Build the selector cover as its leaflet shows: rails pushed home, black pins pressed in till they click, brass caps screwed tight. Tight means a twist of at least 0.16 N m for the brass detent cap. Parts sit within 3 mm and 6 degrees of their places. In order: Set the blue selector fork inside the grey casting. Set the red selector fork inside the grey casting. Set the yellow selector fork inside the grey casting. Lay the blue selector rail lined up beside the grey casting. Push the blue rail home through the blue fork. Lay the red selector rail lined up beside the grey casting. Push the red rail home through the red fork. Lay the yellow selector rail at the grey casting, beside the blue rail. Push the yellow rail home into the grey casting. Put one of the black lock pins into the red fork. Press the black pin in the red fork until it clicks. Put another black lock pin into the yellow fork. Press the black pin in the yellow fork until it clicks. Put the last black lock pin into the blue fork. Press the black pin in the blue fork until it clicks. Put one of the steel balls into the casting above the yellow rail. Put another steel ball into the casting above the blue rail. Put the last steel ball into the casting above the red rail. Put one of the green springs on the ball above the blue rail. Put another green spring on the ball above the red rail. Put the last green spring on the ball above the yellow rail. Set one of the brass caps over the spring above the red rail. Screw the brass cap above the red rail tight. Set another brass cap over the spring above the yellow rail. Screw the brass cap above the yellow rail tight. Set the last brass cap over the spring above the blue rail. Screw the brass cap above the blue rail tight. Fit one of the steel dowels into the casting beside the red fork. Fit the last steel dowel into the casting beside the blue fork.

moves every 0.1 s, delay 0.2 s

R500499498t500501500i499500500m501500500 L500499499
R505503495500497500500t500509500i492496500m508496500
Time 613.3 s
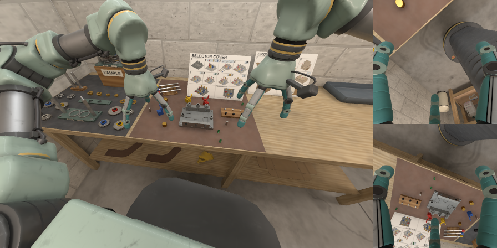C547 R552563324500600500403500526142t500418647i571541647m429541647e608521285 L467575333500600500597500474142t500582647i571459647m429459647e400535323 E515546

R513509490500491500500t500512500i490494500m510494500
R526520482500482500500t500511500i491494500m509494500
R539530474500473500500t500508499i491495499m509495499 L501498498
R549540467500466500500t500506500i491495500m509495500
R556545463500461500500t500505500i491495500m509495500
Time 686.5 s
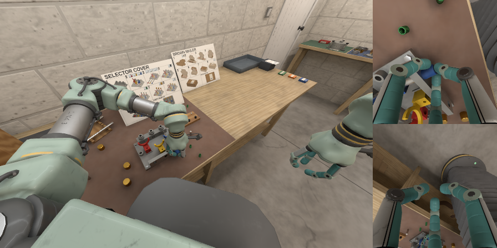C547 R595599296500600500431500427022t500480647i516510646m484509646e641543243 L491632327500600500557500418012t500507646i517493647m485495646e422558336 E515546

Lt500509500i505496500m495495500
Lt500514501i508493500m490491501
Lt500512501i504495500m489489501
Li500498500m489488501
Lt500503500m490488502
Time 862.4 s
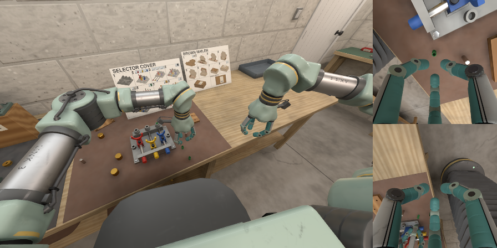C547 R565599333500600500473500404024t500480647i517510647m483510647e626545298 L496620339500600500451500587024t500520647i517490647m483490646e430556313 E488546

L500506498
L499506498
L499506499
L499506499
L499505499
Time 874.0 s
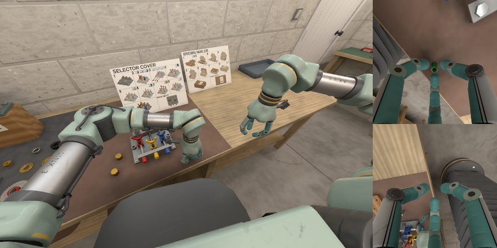C547 R565599333500600500473500404024t500480647i517510647m483510647e626545298 L504636324500600500458500591022t500519647i516490647m483490647e435568313 E488546

Lt500495500i496503500m504503500
Lt500495500i495503500m504503500
Lt500499500i497501500m505503500
Lt500497498i495502497m504502497
Lt500493496i491505494m508504495
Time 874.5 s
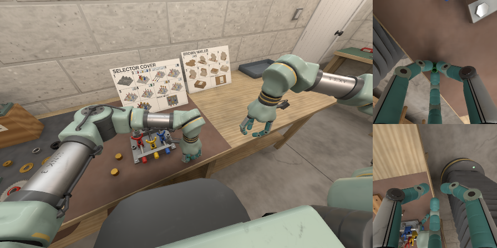C547 R565599333500600500473500404024t500480647i517510647m483510647e626545298 L504636323500600500458500591009t500512647i511494647m488494647e435568313 E488546

Lm508504494
hold
hold
L500487498m508504496
L498474499
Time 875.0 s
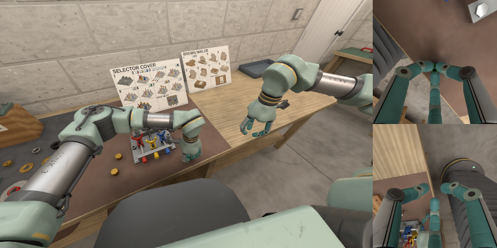C547 R565599333500600500473500404024t500480647i517510647m483510647e626545298 L504636324500600500458500591007t500511646i510494646m489494646e435568313 E488546

L491458505
L479451513
L462457525
L447469535
L436480542
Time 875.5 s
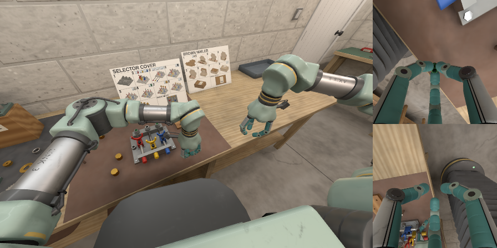C547 R565599333500600500473500404024t500480647i517510647m483510647e626545298 L502626325500600500458500591007t500511646i510494646m489494646e433560313 E488546

L432484545
L431486545
L432486546
L432486545
L432486545
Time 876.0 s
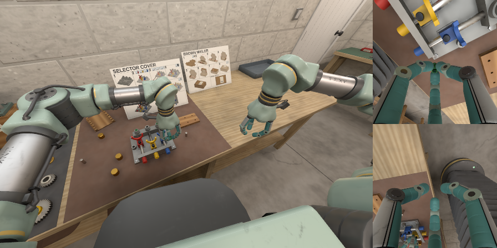C547 R565599333500600500473500404024t500480647i517510647m483510647e626545298 L479616341500600499458501591007t500511646i510494646m489494646e416551309 E488546

L436491541
L444497536
L462508524
L480516512
L493516503
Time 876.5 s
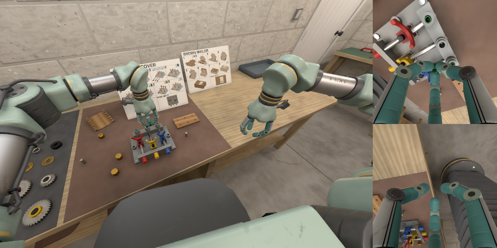C547 R565599333500600500473500404024t500480647i517510647m483510647e626545298 L455612358500600499458501591007t500511646i510494646m489494646e407547305 E488546

hold
hold
hold
hold
hold
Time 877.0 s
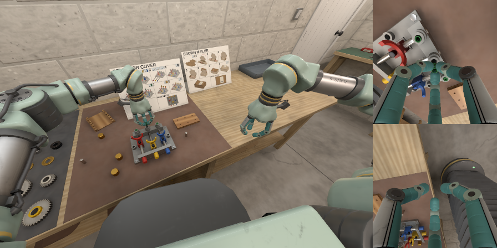C547 R565599333500600500473500404024t500480647i517510647m483510647e626546298 L448617363500600500458500591007t500511646i510494646m489494646e407550305 E488546

hold
L499501498
L498503498
L498505498
L498505498
L499505498
L499504498
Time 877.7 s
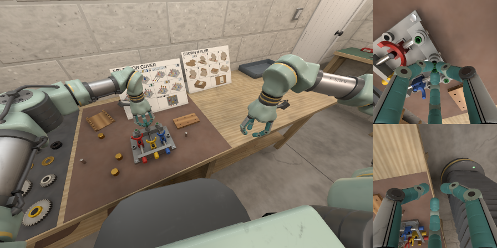C547 R565599333500600500473500404024t500480647i517510647m483510647e626546298 L447618363500600500458500591007t500511646i510494646m489494646e407551305 E488546

L500504498
L500504499
L500504499
L499504499
hold
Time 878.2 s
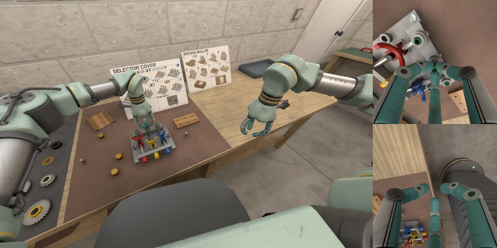C547 R565599333500600500473500404024t500480647i517510647m483510647e626546298 L448621363500600500458500591007t500511646i510494646m489494646e407552305 E488546

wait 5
L499499498
hold
hold
Lt500495498i494504497m505503498
Lt500498499i498501499m502501499
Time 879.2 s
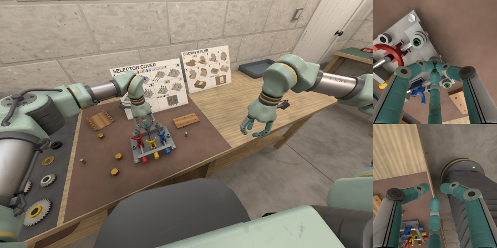C547 R565599333500600500473500404024t500480647i517510647m483510647e626546298 L447622363500600500458500591007t500511646i510494646m489494646e407553305 E488546

Lt500501500i501500500m499500500
Lt500502500i502499500m498499500
Lt500503500i503498500m497498500
Lt500504500i503498500m496498500
Lt500504500m497498500
Lm499499500
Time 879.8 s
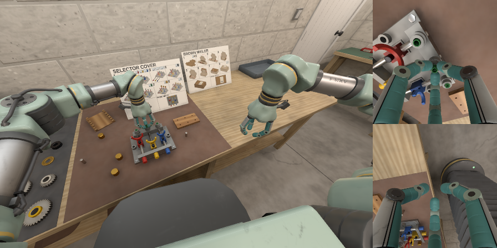C547 R565599333500600500473500404024t500480647i517510647m483510647e626546298 L447622363500600500458500591011t500513647i512494647m488494646e407553305 E488546

L499497498
L499488498
L498478498500497500500t500504500i504498500m497498500
L492471498500485500500t500512500i511494500m490494501
L482472497500471500500i510494500m490494500
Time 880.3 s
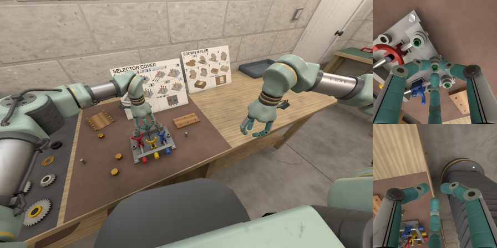C547 R565599333500600500473500404024t500480647i517510647m483510647e626546298 L447621362500600500458500591018t500517647i515492647m485492646e407553305 E488546

L465483496500459500500m493496500e480501489
L450496495501452500500e472507485
L439506494501449500500e467513481
L434509493500447500500e467514479
L434510493500447500500
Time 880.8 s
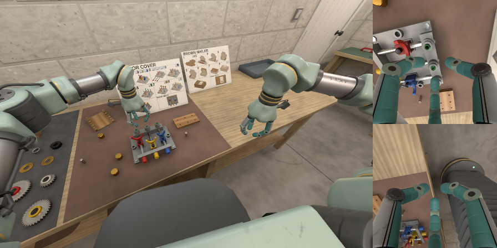C547 R565599333500600500473500404024t500480647i517510647m483510647e626546298 L441613362500600500432500574041t500529647i525486647m475486646e400550302 E488546

L435510493500447500500
L435511493500447500500
L435511493500447500500
L434510493500447500500
L435510493500448501500
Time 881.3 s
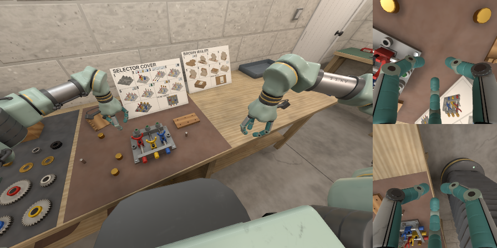C547 R565599333500600500473500404024t500480647i517510647m483510647e626545298 L413617360500600500400500502042t500529647i525486647m475486646e388555293 E488546

L439511493500450501500
L447512494500454501500
L463514495500463500500
L478515497500472500500
L491511498500484500500
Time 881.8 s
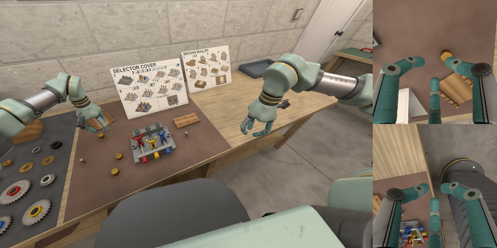C547 R565599333500600500473500404024t500480647i517510647m483510647e627545298 L388622358500600500424500436042t500529647i525486647m475486646e382559287 E488546

L497506499501492501500
L500501499
hold
L501498498500500500500
hold
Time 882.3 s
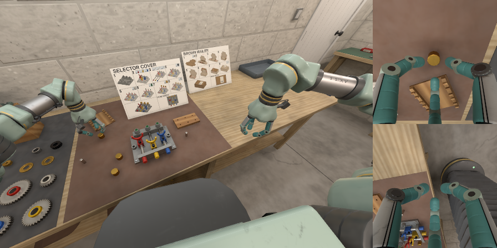C547 R565599333500600500473500404024t500480647i517510647m483510647e626545298 L382626357500600500442500418042t500529647i525486647m475486646e381562286 E488546

L500503499
L500510500
L500518500
L501521499
L501521499
L500518498
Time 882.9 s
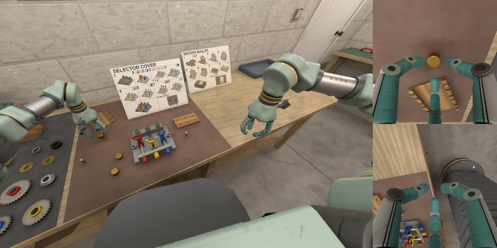C547 R565599333500600500473500404024t500480647i517510647m483510647e626545298 L382629358500600500442500418042t500529647i525486647m475486646e382564287 E488546

L500512499
L500507498
hold
hold
Lt500495500i495503500m504502500
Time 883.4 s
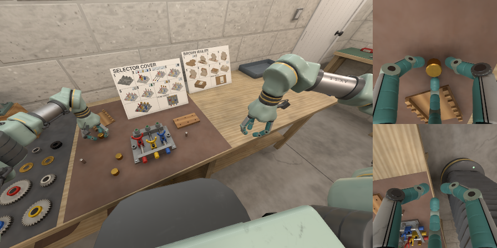C547 R565599333500600500473500404024t500480647i517510647m483510647e626545298 L382636358500600500442500418042t500529647i525486647m475486646e383568287 E488546

hold
Lt500495500m504502500
Lt500495500i495503500m504502500
Lt500495500i495503500m504502500
Lt500495500i498501500m504502500
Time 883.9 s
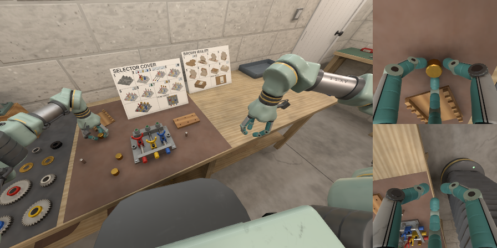C547 R565599333500600500473500404024t500480647i517510647m483510647e626545298 L382636358500600500442500418033t500524647i521488647m478488646e383568287 E488546

Lt500499500i500500499m504502500
Lt500495498i493504497m505503498
Lt500488494i483510491m514509492
Lt500484492i478513488m518511489
Li480512489
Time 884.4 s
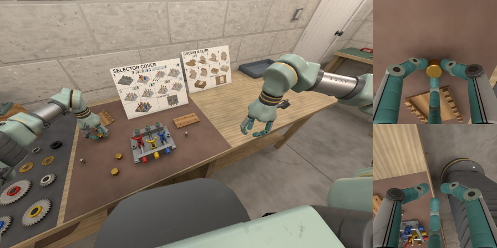C547 R565599333500600500473500404024t500480647i517510647m483510647e626545298 L382636358500600500442500418026t500520647i519489647m482489647e383568287 E488546

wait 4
L501498499
hold
hold
L501487499
L503476499
L517466498
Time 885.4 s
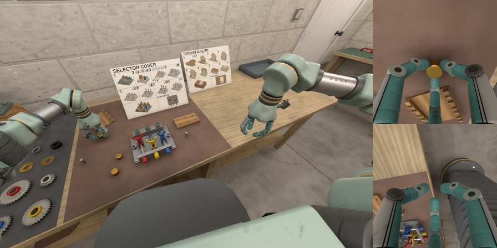C547 R565599333500600500473500404024t500480647i517510647m483510647e626545298 L382636358500600500442500418023t500519646i517490646m483490646e383568287 E488546

L534464497
L553466497t500483492i479513487m520511488
L564470497t500481490i476515485m523512486
L571473498t500479489i474516483m525513484
L574476497
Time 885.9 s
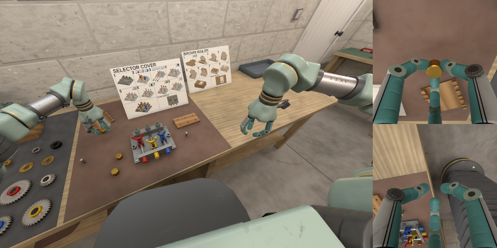C547 R565599333500600500473500404024t500480647i517510647m483510647e627545298 L393624358500600500442500418023t500519646i517490646m483490646e382562287 E488546

L575476497
L573477497m524514484
L567482497
L557491497
L537504497
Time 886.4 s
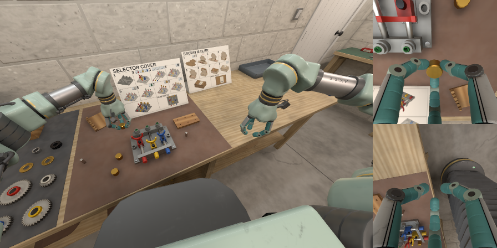C547 R565599333500600500473500404024t500480647i517510647m483510647e626545298 L423615357499600500442500418022t500519646i517491646m483490646e388558293 E488546

L519514498
L505513498
L500508499
hold
hold
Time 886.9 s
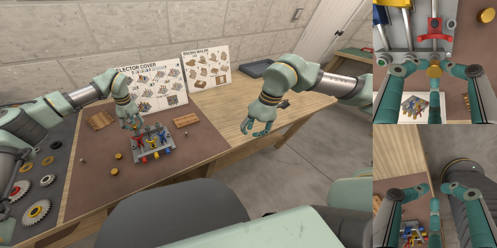C547 R565599333500600500473500404024t500480647i517510647m483510647e626545298 L435617356500600500442499418022t500519646i517491646m483490646e395559298 E488546

hold
L500500498
L500502498
L500504498
L499505498
L500504499
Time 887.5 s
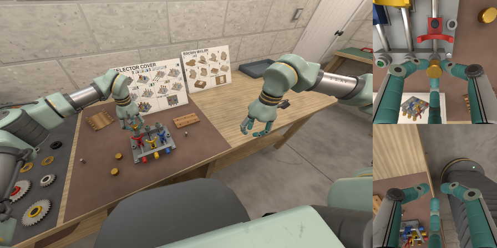C547 R565599333500600500473500404024t500480647i517510647m483510647e626545298 L435618356500600500442500418022t500519646i517491646m483490646e395560298 E488546

L500504499
L500503499
L499502498
L499501498
L499501498
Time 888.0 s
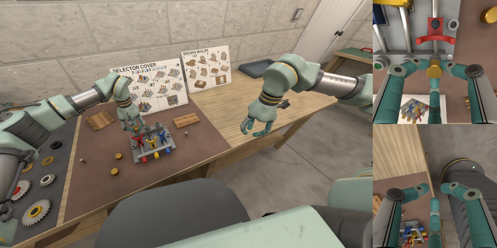C547 R565599333500600500473500404024t500480647i517510647m483510647e626545298 L435621357500600500442500418022t500519646i517491646m483490646e395562298 E488546

hold
hold
L499501499500523500500t500477487i470517480m527516482
L499501499500547500500t500476486i469517478m527517480
L499501499500566500500i469518478
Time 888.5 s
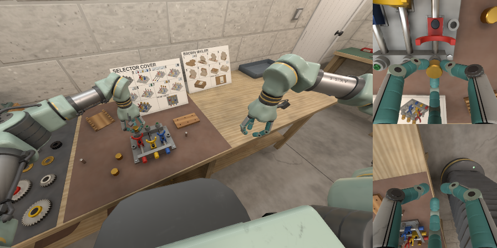C547 R565599333500600500473500404024t500480647i517510647m483510647e626545298 L435621357500600500442500418022t500519646i517491646m484490645e395562298 E488546

L500500500500574500500m528517480
L501499500499575499500
L501498500500576500500
L501498499500576499500i471518479m529515480
L502498499500576499500
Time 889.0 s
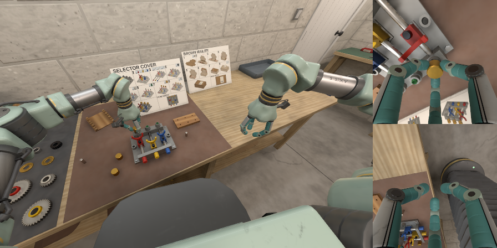C547 R565599333500600500473500404024t500480647i517510647m483510647e626545298 L435622357499600500401499484022t500519646i516490646m482491645e395558299 E488546

L502498499500576499500
L502498499500576500500
L503498499500576500500
L503498498500576500500
L503498498500576499500
